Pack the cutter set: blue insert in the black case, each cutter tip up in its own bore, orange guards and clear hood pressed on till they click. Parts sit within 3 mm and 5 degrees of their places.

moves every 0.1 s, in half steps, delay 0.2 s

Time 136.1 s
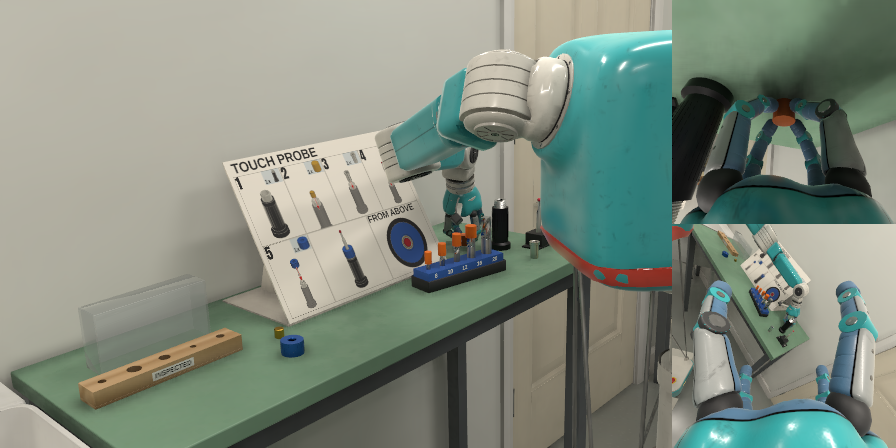C515 R680546591402518511513514598126t500427623i572500623m500572623r428500623e738585533 L562619651510594533414524456025t500518624i518500624m500480624r480500624e526555569

L499494498i475500483
L499480498i476500484
L498460497498496501500
L492438483496486501500
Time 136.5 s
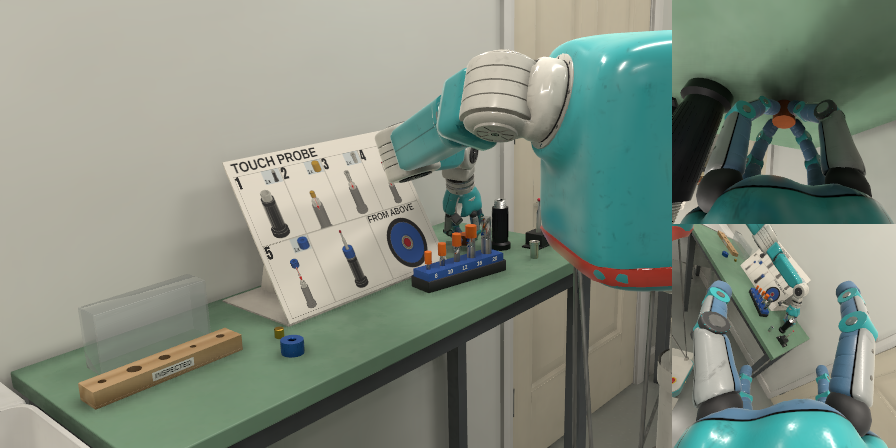C515 R680547591402518511513514598126t500427623i572500623m500572623r428500623e738585533 L562619651510594533414524456019t500515623i515500622m500482623r482500623e526555569

L485424466494478502500e456462496
L486422447493470501500t500481488i474500483m500530481r529500481
L495428433491466502500t500479487i472500480m500533478r532500478
L504440425488464502500t500477485i469500477m500535474r534500475
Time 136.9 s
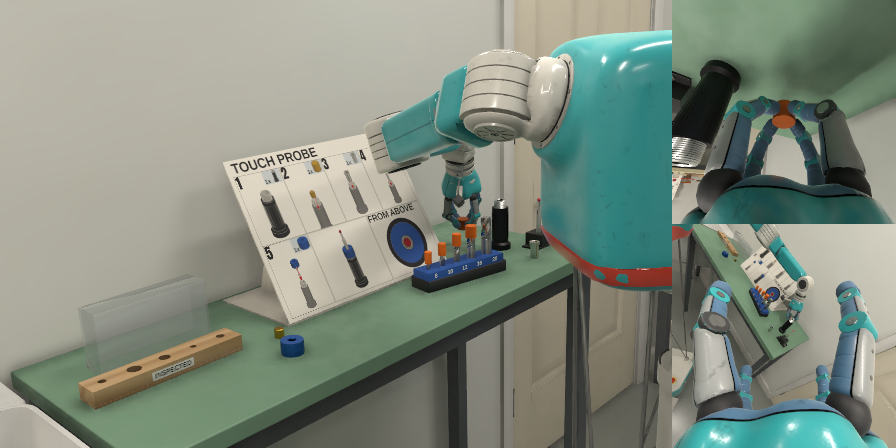C515 R680547591402518511513515598126t500427623i572500623m500572623r428500623e738585533 L560607647506595531418522448019t500515623i515500622m500482623r482500623e520549568

L512448422488464502500t500476484i468500475m500536472r536500473
L515456416489464499500
L515460414489464499500
L517466409489466499500
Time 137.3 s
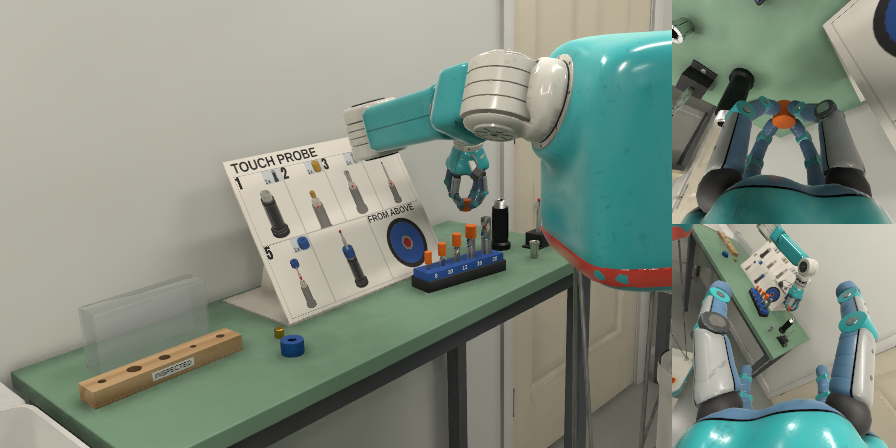C515 R680546591402518511513514598126t500427623i572500623m500572623r428500623e738585533 L560594632497597525434517427019t500515622i515500622m500483623r483500623e512544566

L519472411490468497500
L514484428492476499500
L509492447494484499500e495498497
L506504469497492500500t500478485i471499479m500534476r533499476
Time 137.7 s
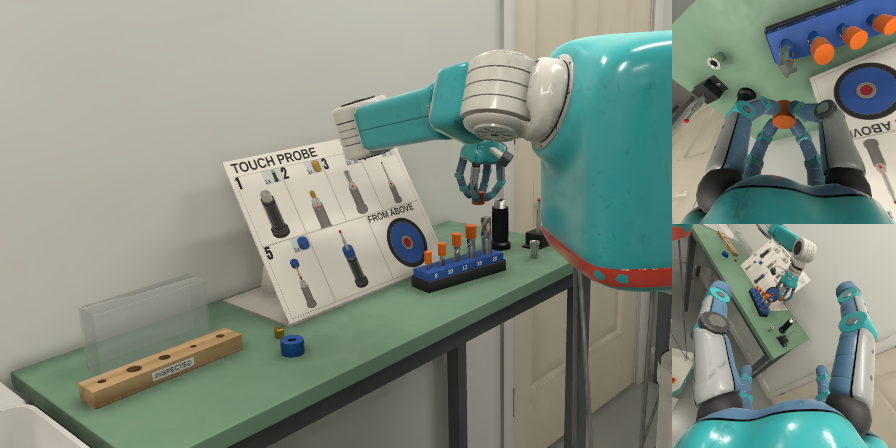C515 R680546591402518511513514598126t500427623i572500623m500572623r428500623e738585533 L564587613493598518455513412019t500515622i515500622m500483623r483500623e508544564

L503514488t500483490i477499486m500528483r527499483
L502512496i477499486r527499483
L502504499499500498500i477499486r527499483
Li477499486r527499483
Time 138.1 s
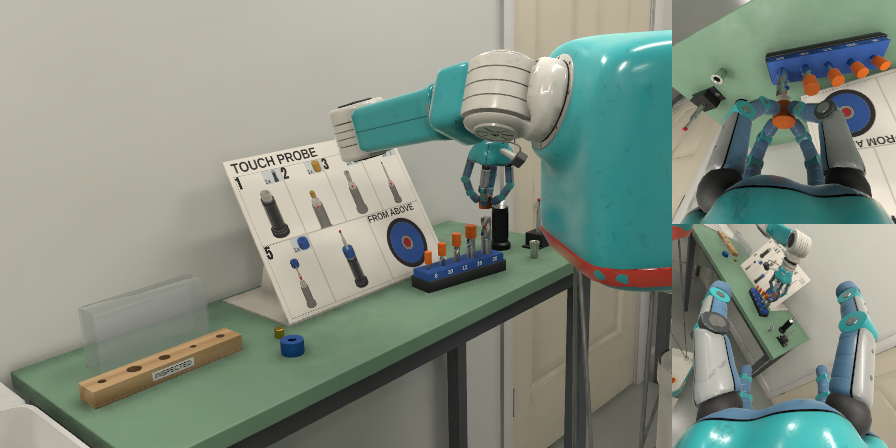C515 R680546591402518511513514598126t500427623i572500623m500572623r428500623e738585533 L565588606491598515462511408019t500515622i515500622m500483623r483500623e507544563

Li477499486r527499483
Li477499486r527499483
L500502497506500501500i477498486r527499483
L502506496513500500500i477498486r527498483
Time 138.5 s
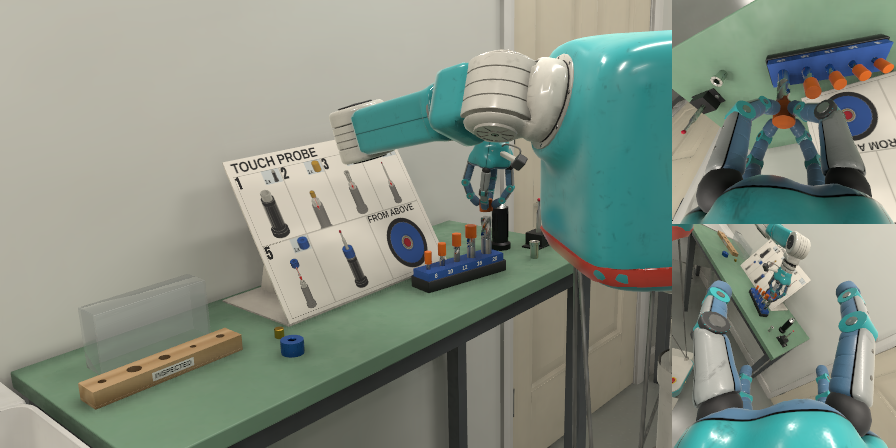C515 R680546591402518511513514598126t500427623i572500623m500572623r428500623e738585533 L565589606492599515462510408019t500515622i515500622m500482623r483500623e507545563

L502508496512500498500i477498486r527498483
L500506497507500499500i477498486r527498483
L500506497504500499500i477498486r528498483
L499508498i477498486m500528482r528498483
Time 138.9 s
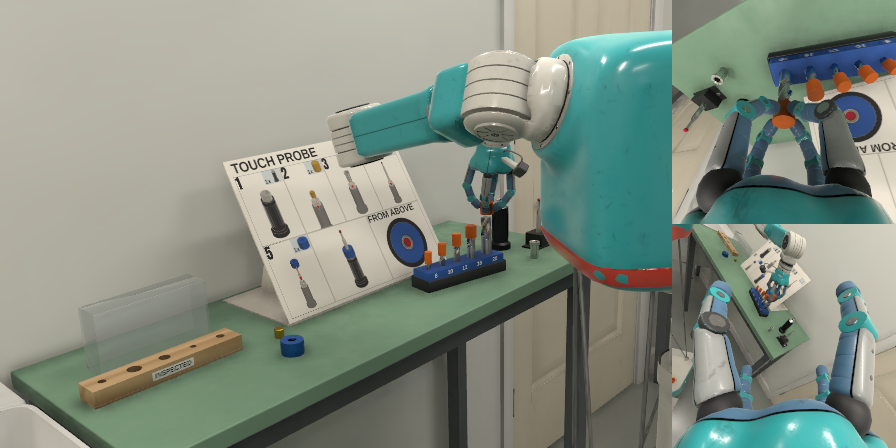C515 R680546591402518511513514598126t500427623i572500623m500572623r428500623e738585533 L566590606492597521462517409019t500515622i515500622m500482623r483500623e506546561

L498506501i477498486r528498483
L498504504i477498486r528498483
L500504500i477498486r528498483
L500504497i477498486r528498483
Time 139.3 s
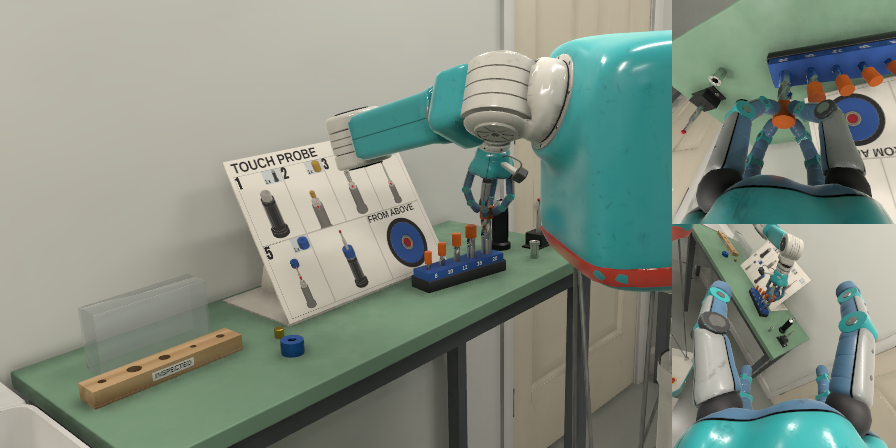C515 R680546591402518511513514598126t500427623i572500623m500572623r428500623e738585533 L565592606493597522462518409019t500515622i515500622m500482623r483500623e506547561

L500502497i477498486r528498483
Li477498486r528498483
Li477498486r528498482
Li477498486r528498482
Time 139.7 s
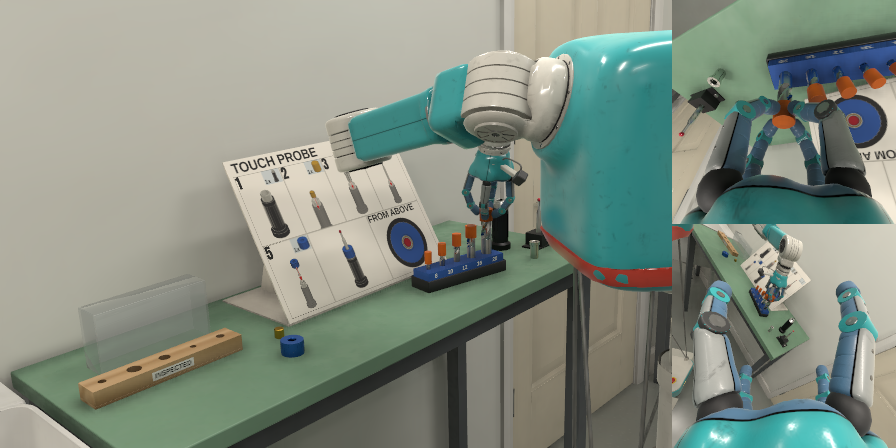C515 R680546591402518511513514598126t500427623i572500623m500572623r428500623e738585533 L565594606493597523462518409019t500515622i515500622m500483623r483500623e506548560

Li477498486r528498482
L502504499i477497486r528498482
L500510500i477497486r528497482
L499516498i477497486r528497482
L499518498i477497486r528497482
L500516500i477497486r528497482
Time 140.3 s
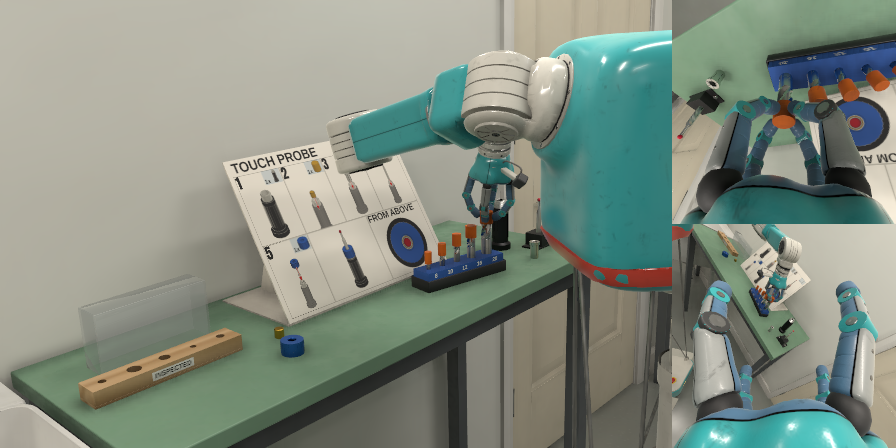C515 R680546591402518511513514598126t500427623i572500623m500572623r428500623e738585533 L565595606493597523462518409019t500515622i515500622m500483623r483500623e506548560

L500516500t500481489i476497485m500530481r529497481
L499518498t500479487i473497482m500533477r532497478
Lt500477485i470497479m500536474r534497475
L497512500t500476484i468500475m500536473r535500474
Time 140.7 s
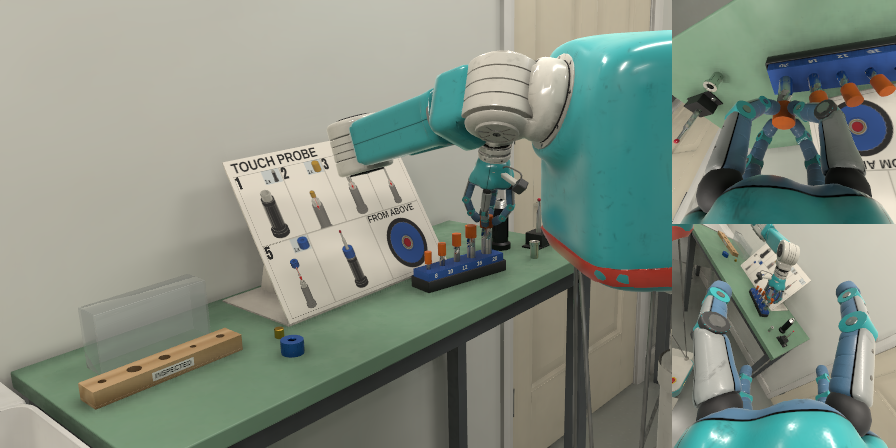C515 R680546591402518511513514598126t500427623i572500623m500572623r428500623e738585533 L565597606493597523462519409019t500515622i515500622m500482623r483500623e506550560

L499506498
L499502498
L499498498
hold
hold
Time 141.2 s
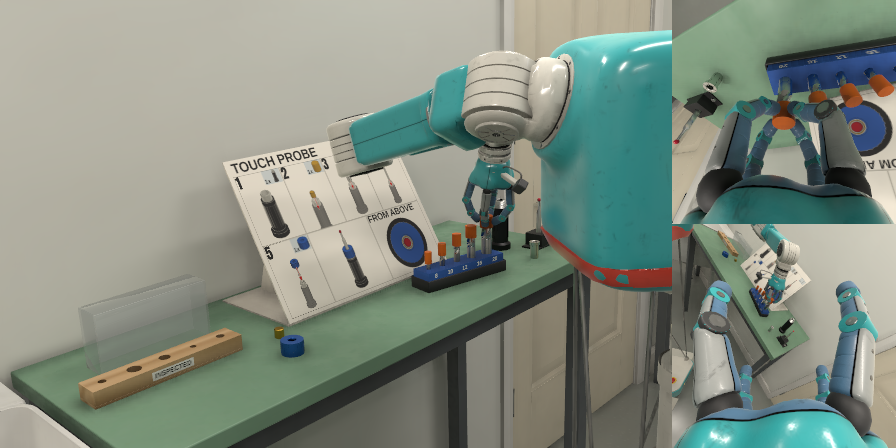C515 R680547591402518511513514598126t500427623i572500623m500572623r428500623e738586533 L565597606493597523462518409019t500514622i514500622m500482623r483500623e506550560

L500498500t500482489i474500483m500529481r528500482
Lt500493497i490500496m500511496r511500496
Lt500501500i501500500m500499500r499500500
Lt500502500i502500500m500498500r498500500
Lt500503499i503500499m500497499r497500499
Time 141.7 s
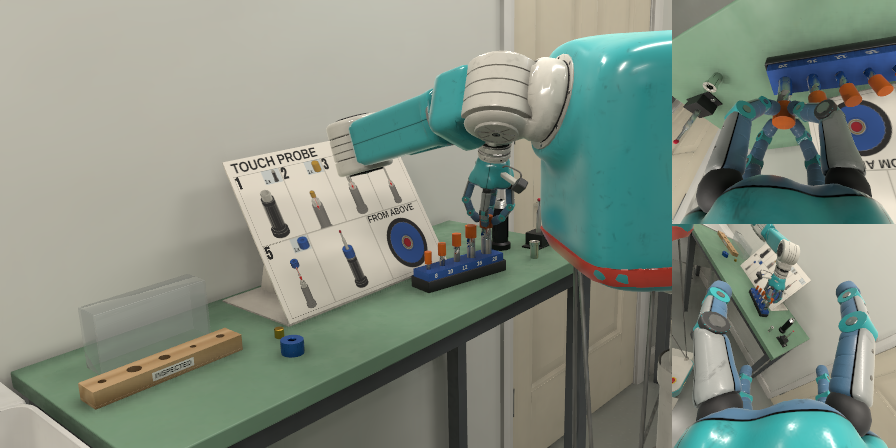C515 R680546591402518511513514598126t500427623i572500623m500572623r428500623e738585533 L565597606493597522462518409019t500515622i515500622m500482623r482500623e506550560

Lt500504499i503500499m500497499r497500499
Lt500514500i513500500m500488499r488500499
Lt500521501i521500501m500481500r481500500
Lt500526501i527500501m500475500r475500500
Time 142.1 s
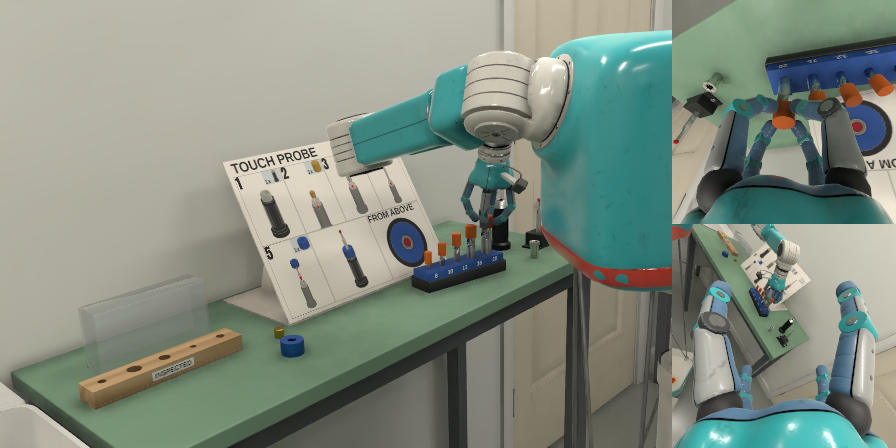C515 R680546591402518511513514598126t500427623i572500623m500572623r428500623e738585533 L565597606493597522462518409026t500518622i518500622m500479623r479500623e506550560

Lt500527501i529500501m500473501r472500501
Lt500523500i525500500m500476500r476500500
hold
hold
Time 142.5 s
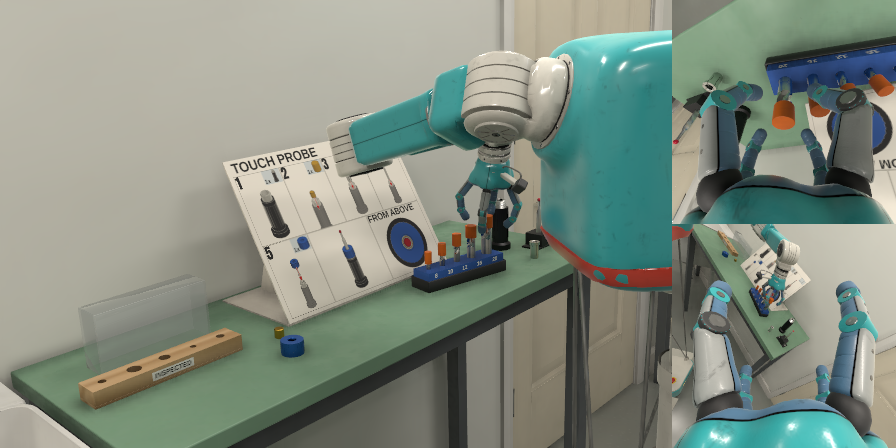C515 R680546591402518511513514598126t500427623i572500623m500572623r428500623e738585533 L565597606493597522462518409075t500545623i543500624m500456623r456500623e506550560

hold
Li502500500
hold
hold
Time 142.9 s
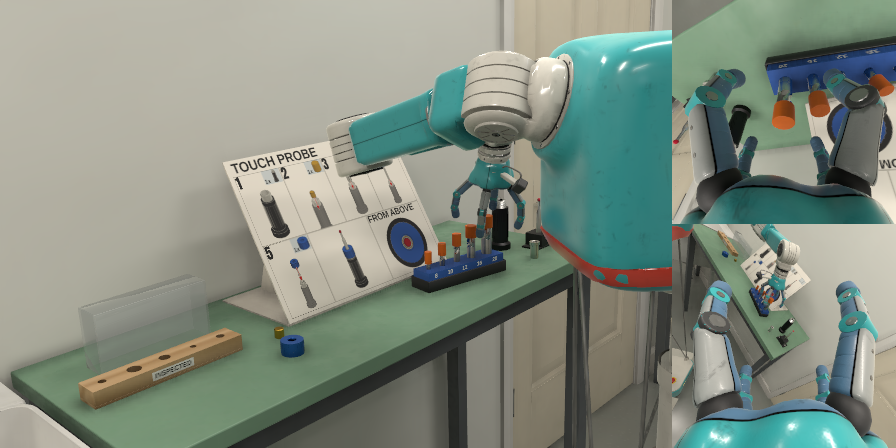C515 R680546591402518511513514598126t500427623i572500623m500572623r428500623e738585533 L565597606493597522462518409105t500559623i559500623m500441623r441500623e506550560

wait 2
L500496497
hold
L499494498
L500490500
L500480500
L498474497
L485474491
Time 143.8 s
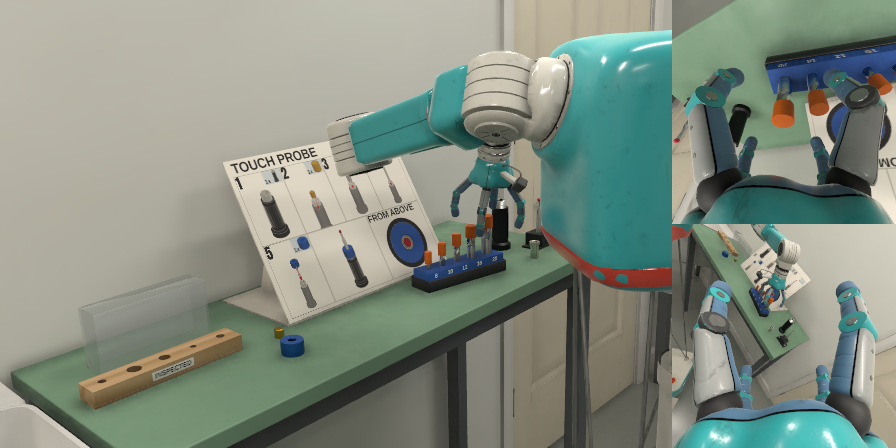C515 R680546591402518511513514598126t500427623i572500623m500572623r428500623e738585533 L565596606493597523462518409106t500559623i560500623m500440623r441500623e506549560

L469476484498498501500
L446476474497496500500
L426474465497496500500
L414474459497496500500
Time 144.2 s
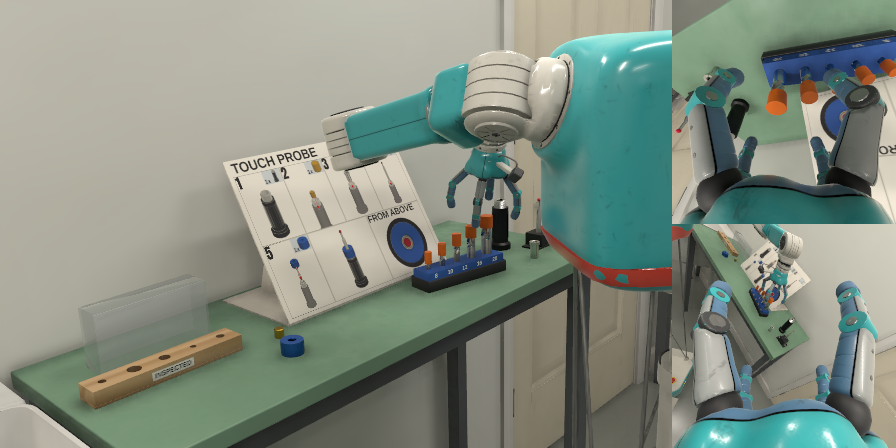C515 R680547591402518511513514598126t500427623i572500623m500572623r428500623e738585533 L562591604492597522462518409106t500559623i560500623m500440623r441500623e503547559

L409474453497494500500
L407474451496494498500
L407474451496494498500
L409474450496494498500
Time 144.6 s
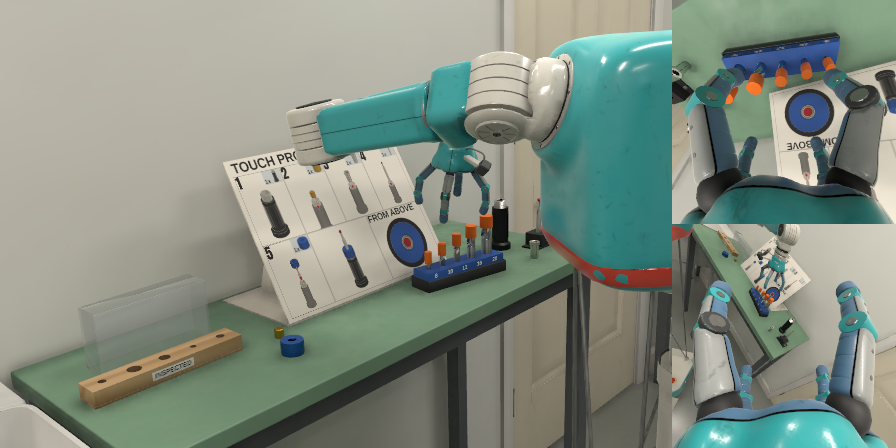C515 R680546591402518511513514598126t500427623i572500623m500572623r428500623e738585533 L544586596492598520466516407106t500559623i560500623m500440623r441500623e489541546

L409476450496494498500e455434405
L409476450496494498500e467426404
L408476448496494498500e477418398
L410480449494494499500e491410405
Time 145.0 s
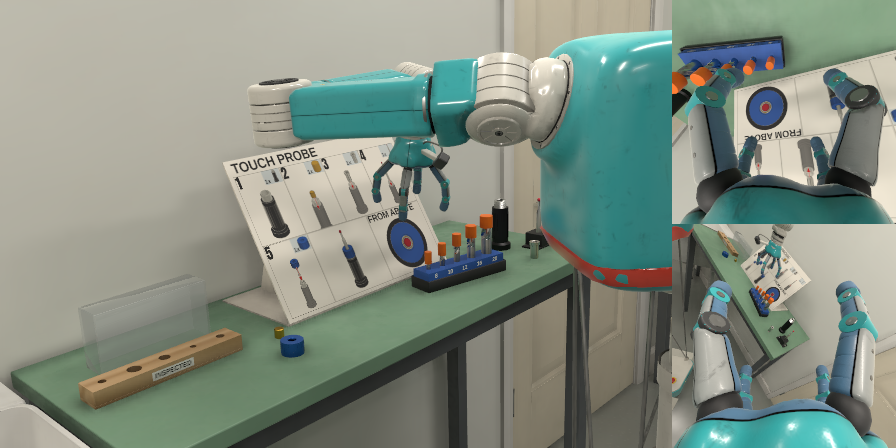C515 R680546591402518511513514598126t500427623i572500623m500572623r428500623e738585533 L525581585493598517471514405106t500560623i560500623m500440623r441500623e477529526

L409480450494492499500
L409478450496492498500
L406480447496492498500
L408482448496492498500
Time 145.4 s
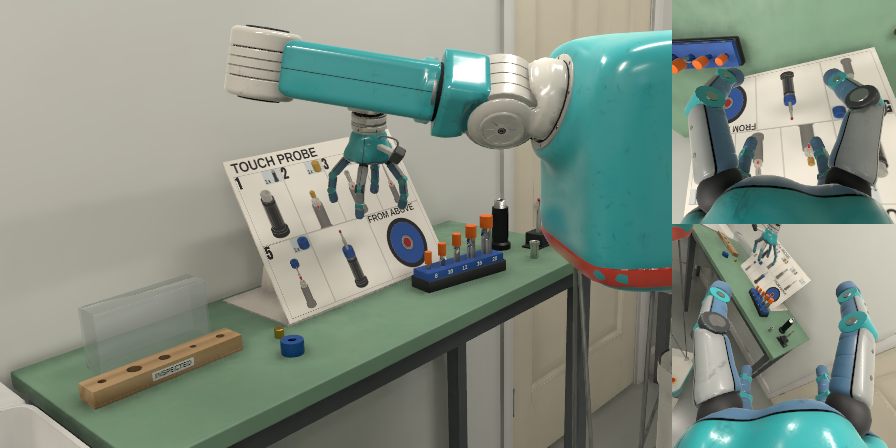C515 R680546591402518511513514598126t500427623i572500623m500572623r428500623e738585533 L505577574493599513476511404106t500560623i560500623m500440623r441500623e474510505

L407484451496494498500
L407484451496494498500
L405486448496492498500
L406488450496492498500
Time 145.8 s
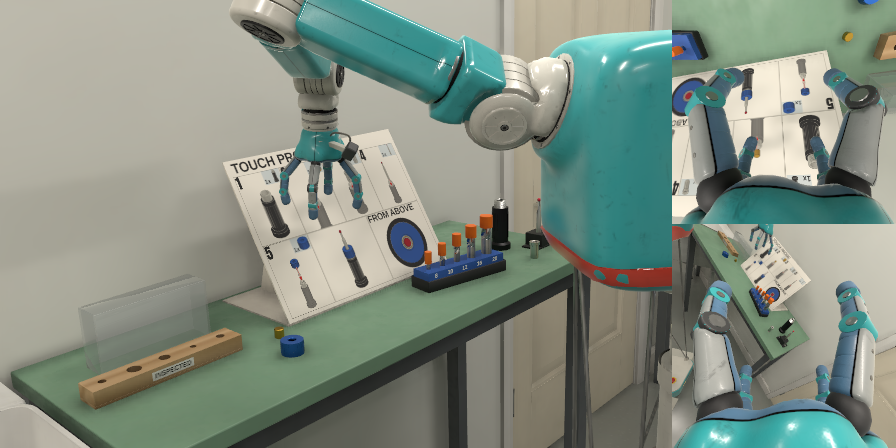C515 R680546591402518511513514598126t500427623i572500623m500572623r428500623e738585533 L485573562495599510481509402106t500560623i560500623m500440623r441500623e482491491

L405490451494494499500
L403494452494494499500
L404496454496494498500
L404500454496494498500
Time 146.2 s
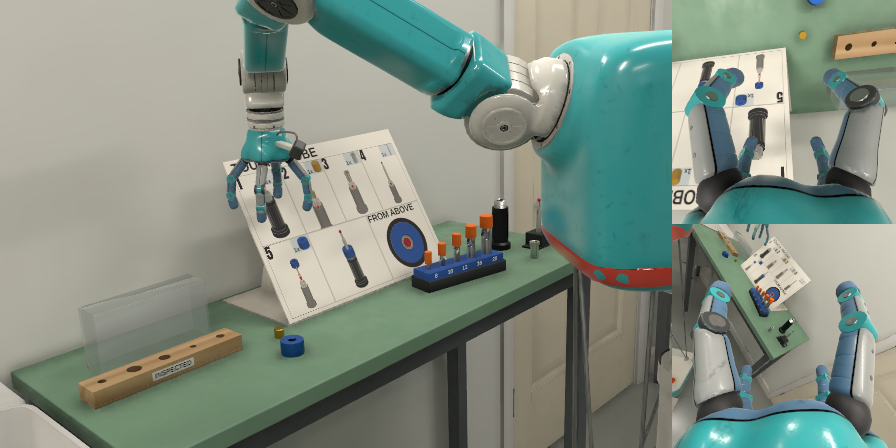C515 R680546591402518511513514598126t500427623i572500623m500572623r428500623e738585533 L465571551496600506487506401106t500560623i560500623m500440623r441500623e486485486

L404506456496494498500
L402512458496494498500
L403518462497494500500
L404530466497494500500
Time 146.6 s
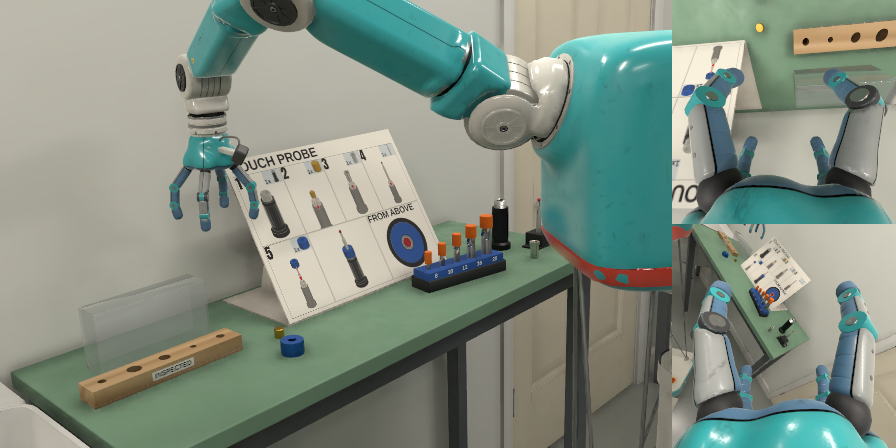C515 R680546591402518511513514598126t500427623i572500623m500572623r428500623e738585533 L444571541498600503491503400106t500560623i560500623m500440623r441500623e484488486

L411544471496494498500
L427558479497494500500
L445566485497496500500
L467556491
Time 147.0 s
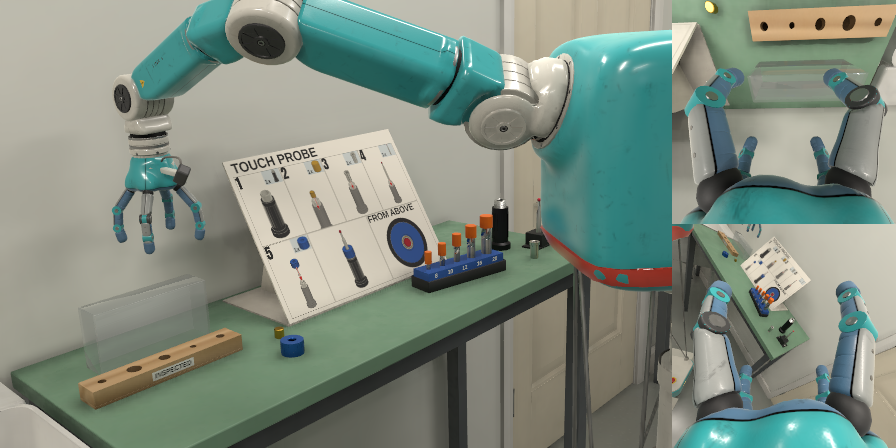C515 R680546591402518511513514598126t500427623i572500623m500572623r428500623e738585533 L424578534500600501496501400106t500560623i560500623m500440623r441500623e478499492

L486540496
L496520498
hold
hold
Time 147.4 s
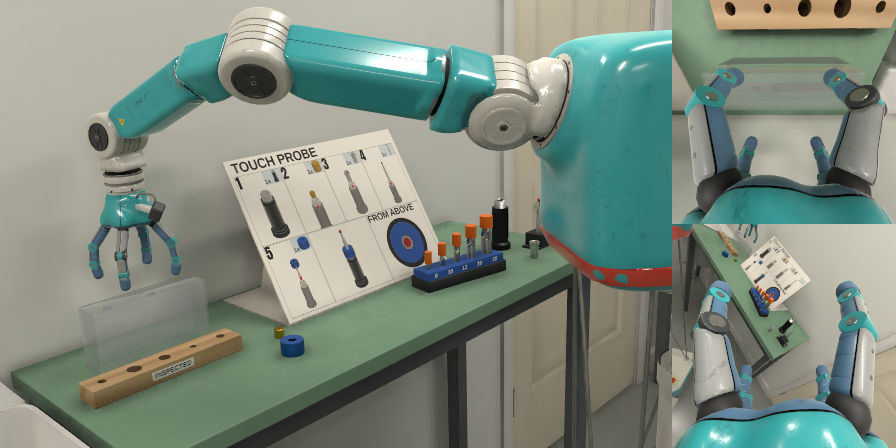C515 R680546591402518511513514598126t500427623i572500623m500572623r428500623e738585533 L416590532501600500497500400106t500560623i560500623m500440623r441500623e474510498

hold
hold
L505502496t500494500i495500500m500505500r506500500
L507510492500498500500
L508518491m500505500
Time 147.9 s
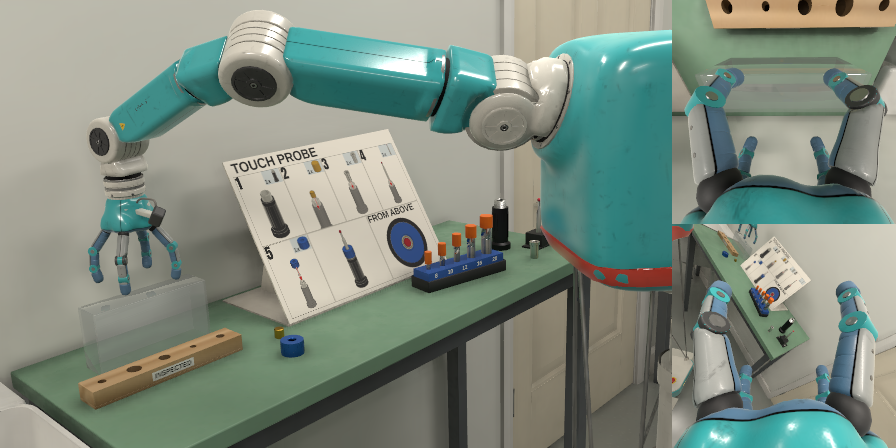C515 R680546591402518511513514598126t500427623i572500623m500572623r428500623e738585533 L416591532500600500497500400106t500559623i560500623m500440623r441500623e474510499

L509524493497500500500i495500500m500505500r506500500
L508528494i495500500m500505500r506500500
L506528495t500499500m500505500r506500500
L502524496t500498500i495500500m500505500r506500500
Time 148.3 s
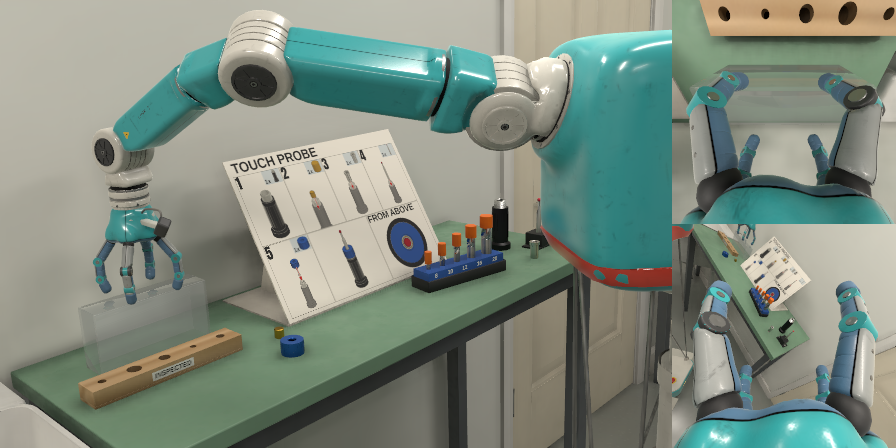C515 R680546591402518511513514598126t500427623i572500623m500572623r428500623e738585533 L418596530500600498498498400094t500554623i554500623m500446623r448500623e474510498

L500518497t500497500i495500500m500505500r506500500
L500510500t500496500i495500500m500505500r505500500
L500504500t500496500i495500500m500505500r505500500
Lt500496500i495500500m500505500r505500500
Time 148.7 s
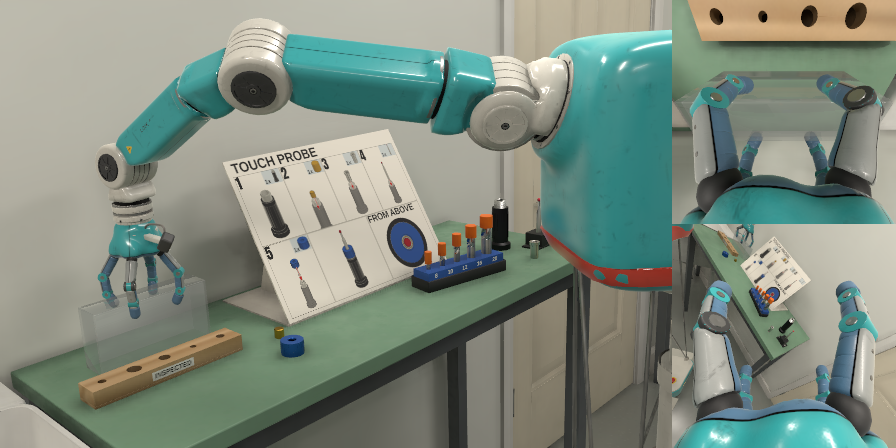C515 R680546591402518511513514598126t500427623i572500623m500572623r428500623e738585533 L418601529500600498498498400086t500552623i549500623m500452623r454500623e473513499

Lt500496500i495500500m500505500r501500500
Lt500496500i500500499m500505500
Lt500495500i501500500m500501500r499500500
Lt500499500i499500500r501500500
Lt500489499i481500498m500517497r518500497
Lt500477495i465500491m500534490r534500490
Lt500468490i456500482m500545481r544500481
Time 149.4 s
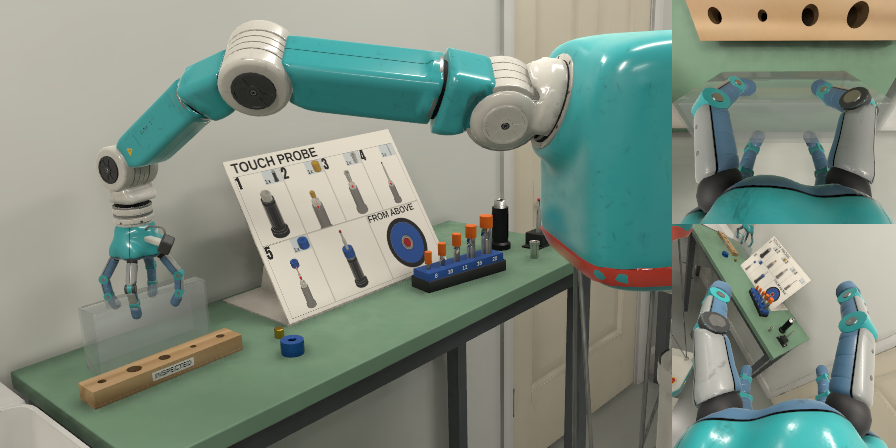C515 R680546591402518511513514598126t500427623i572500623m500572623r428500623e738585533 L418601529500600498498498400076t500546623i547500623m500456623r456500623e473513499

Lm500543481r542500482
L502494499
L502476499i458500483
L502454499
L508428501
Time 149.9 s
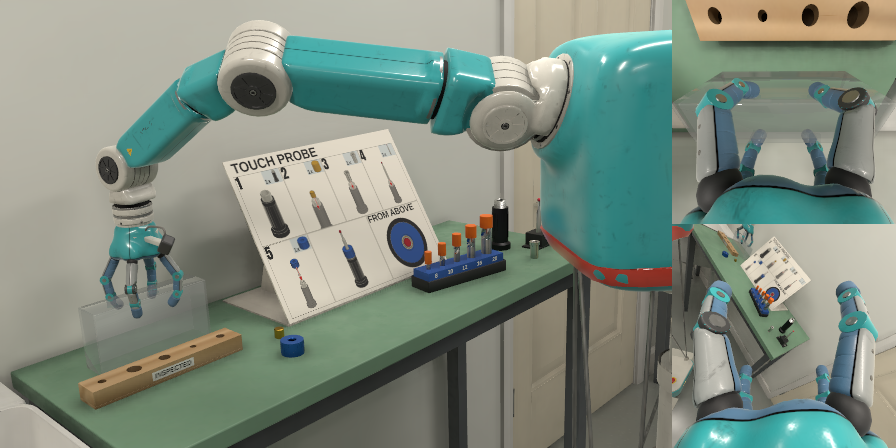C515 R680546591402518511513514598126t500427623i572500623m500572623r428500623e738585533 L418601529500600498498498400070t500543623i542500623m500459623r460500623e473513499

L521408504500502500500
L538400506500504500500
L556402509500504500500
L571414512500504500500
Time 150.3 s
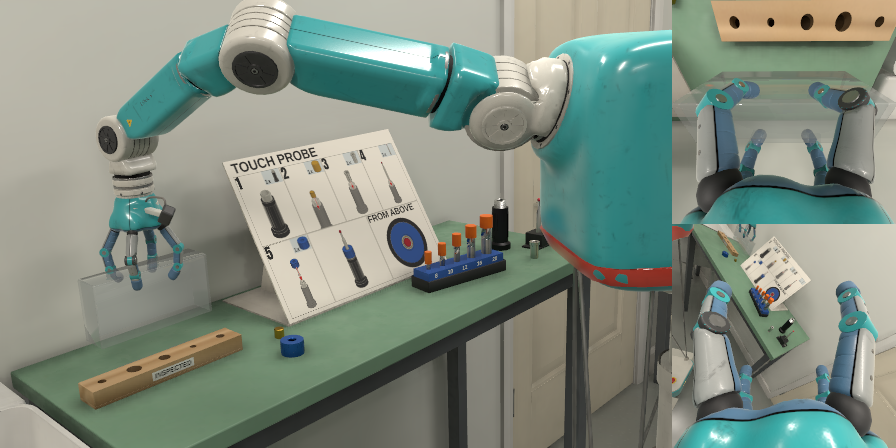C515 R680546591402518511513514598126t500427623i572500623m500572623r428500623e738585533 L420588530500600498497498400070t500543623i542500623m500459623r460500623e476504495

L581426515
L591438515502504499500
L598448517
L603460517500504500500
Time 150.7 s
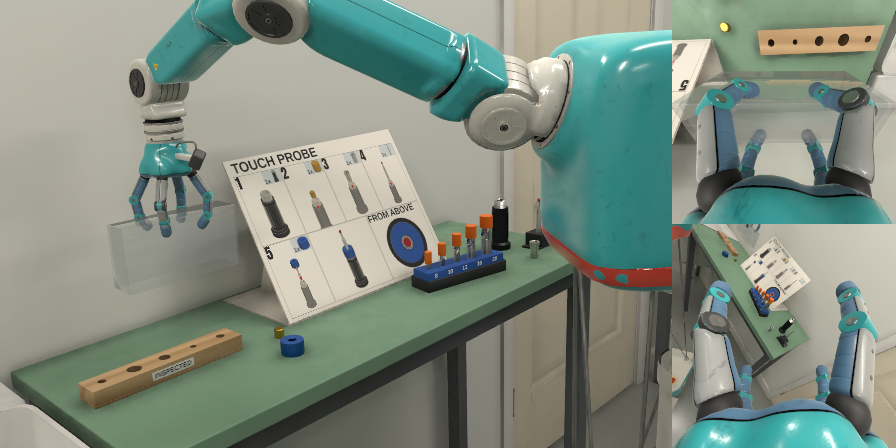C515 R680546591402518511513514598126t500427623i572500623m500572623r428500623e738585533 L435570533499600498495498400070t500543623i542500623m500459623r460500623e483489487

L607470519499504498500
L607480522499504498500
L607488525500504500500
L606496528502504499500
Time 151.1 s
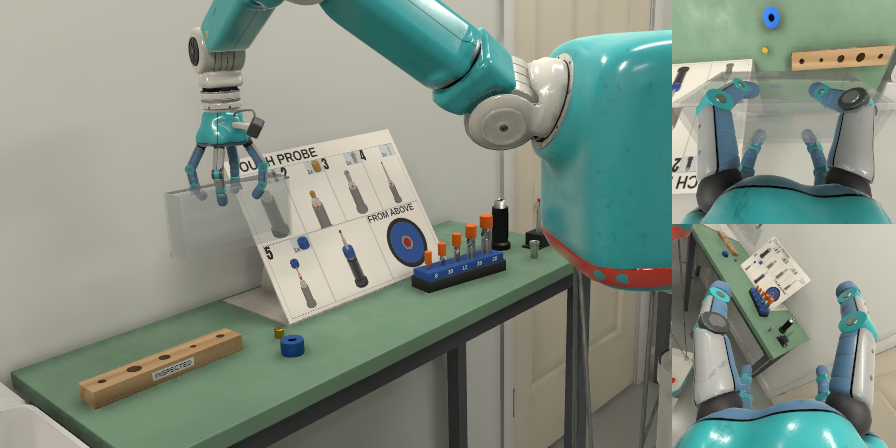C515 R680546591402518511513514598126t500427623i572500623m500572623r428500623e738585533 L457561537499600498492498400070t500543623i542500623m500459623r460500623e492479481

L605500532502504499500
L603504536502504499500
L600508543499504498500
L597508548499504498500
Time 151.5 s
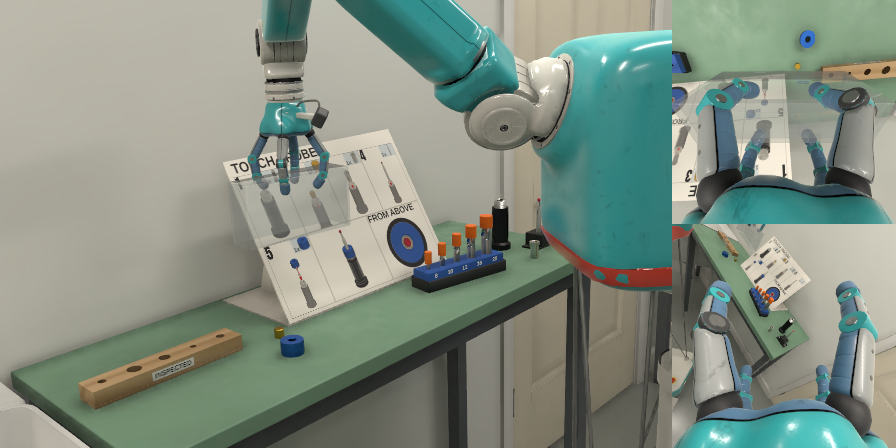C515 R680546591402518511513514598126t500427623i572500623m500572623r428500623e738585533 L480561544499600499489499401070t500543623i542500623m500459623r460500623e495476481

L591508550502504499500
L571506541
L549502530502502499500
L540500524
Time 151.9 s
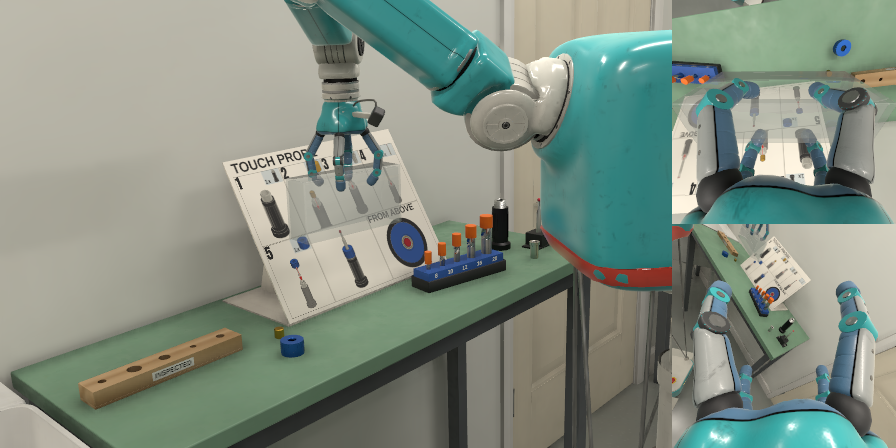C515 R680546591402518511513514598126t500427623i572500623m500572623r428500623e738585533 L501563554498600499486498401070t500543623i542500623m500459623r460500623e489481489

L536502523499502498500
L534502524e439644549
L539502533502500499500i458499483m499542481r541499482
L551500541503502500500t500471491i458499483m499542481r541499482
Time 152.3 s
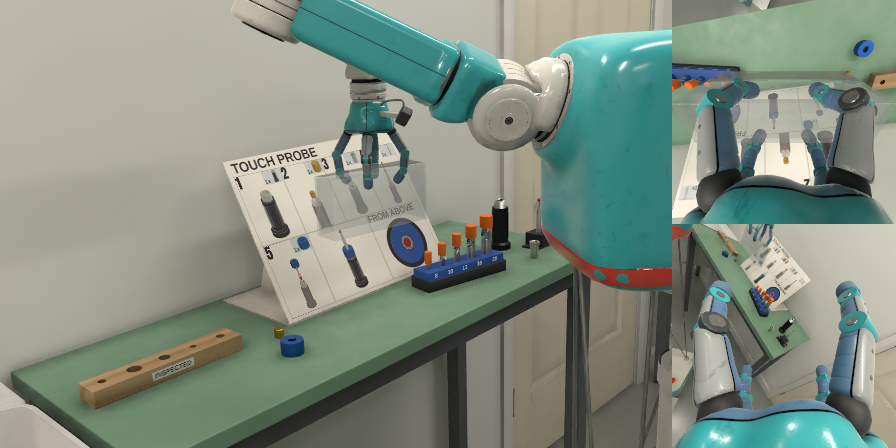C515 R680546591402518511513514598126t500427623i572500623m500572623r428500623e738585533 L510564560499600498484498401070t500543623i542500623m500459623r460500623e479496498

L559502545500502500500i458499483m499542481r541499482
Re500498500 L569502555500504500500i458499483m499542481r541499482e523558609
L578502566500504500500i458499483m499542481r541499482e534526613
L583500572500504500500i458499483m499542482r541498482e547502613
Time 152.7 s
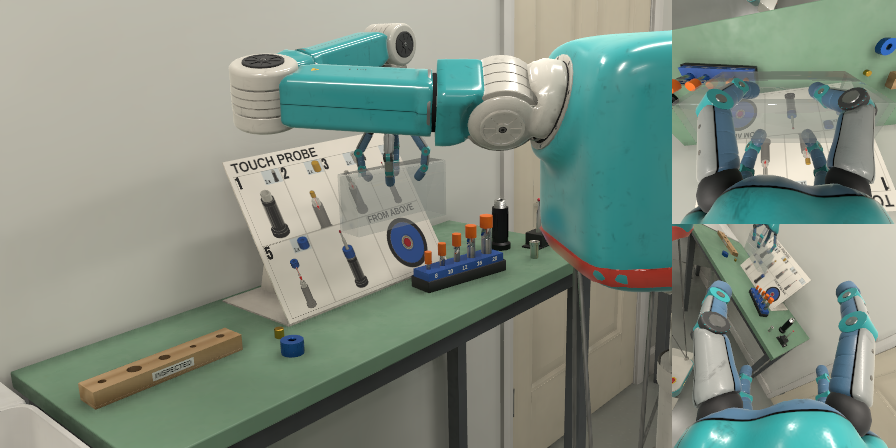C515 R680546591402518511513514598126t500427623i572500623m500572623r428500623e738585533 L520565569499600499483499401070t500543623i542500623m500459623r460500623e474525516

L584500574i458499483m499542482r541498482e552498604
L579498570502504499500i458498483m499542481r541498482e555498592
L572500565i458498483m499542481r541498482e555494579
L555500550i458498483m499542481r541498482e545484556
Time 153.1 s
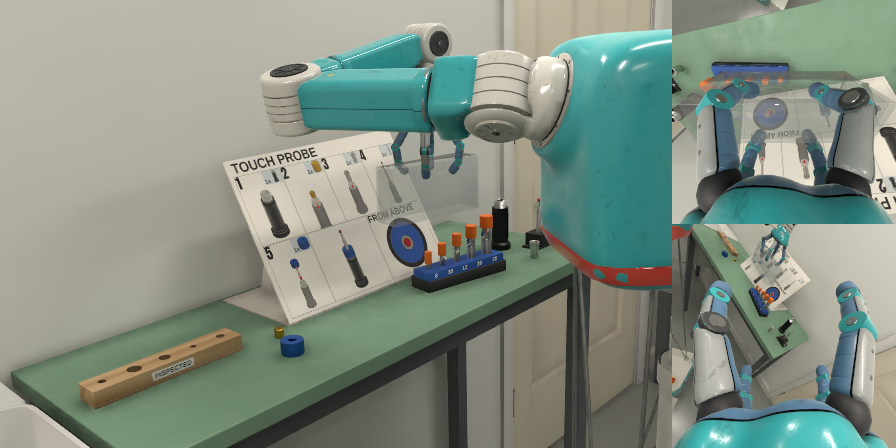C515 R680546591402518511513514598126t500427623i572500623m500572623r428500623e738585533 L537566584498600498481498402070t500543623i542500623m500459623r460500623e484528540

L537504534i458498483m498542482r541498482
L518514516i458498483m498542482r541498482
L507526505i458498483m498542481r541498482
L502542499i458498483m498542481r541498482
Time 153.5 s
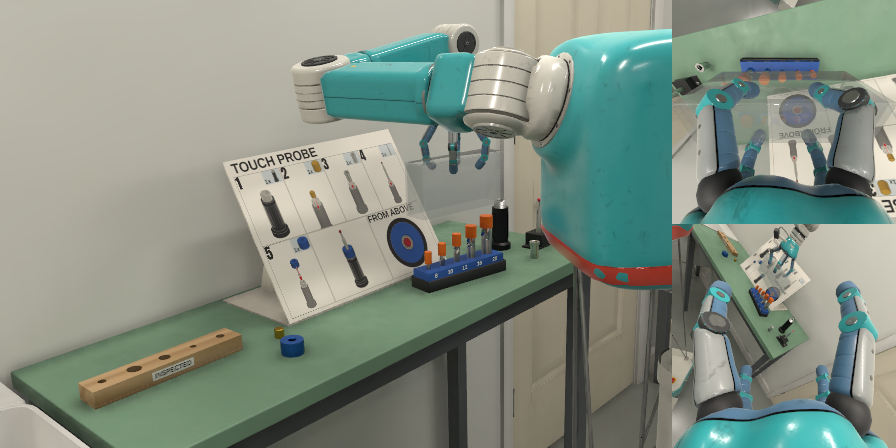C515 R680546591402518511513514598126t500427623i572500623m500572623r428500623e738585533 L550568596498600499480498402070t500543623i542500623m500459623r460500623e494526554

L500554497i458498483m498542481r541498482
L500560497i458498483m498542482r541498482
L499560498i458498483m498542482r541498482
L499550498i458498483m498542481r541498482
